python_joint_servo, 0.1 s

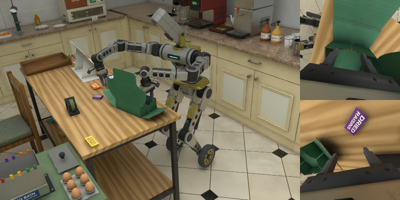R joints 108 53 -110 71 -63 84 -151, 515 -330 892, -1 27 -96, -24 -94 -26, 80. L joints 92 23 -84 76 -89 98 -35, 514 104 886, -2 1 -100, 100 2 -2, 67. Torso joints 291. Base. Camera 1684 1322 1781, -62 -63 -46, -68 73 -8
right.servo_j([1.885, 0.925, -1.927, 1.248, -1.093, 1.470, -2.635])
right.gripper.move(0.080)
left.servo_j([1.610, 0.400, -1.466, 1.325, -1.553, 1.711, -0.620])
left.gripper.move(0.067)
torso.move(0.291)
base.move(0.000, 0.000, 0.000)

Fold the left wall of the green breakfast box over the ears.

right.servo_j([1.802, 0.932, -1.917, 1.231, -1.093, 1.401, -2.696])
left.servo_j([1.591, 0.402, -1.474, 1.330, -1.563, 1.686, -0.619])
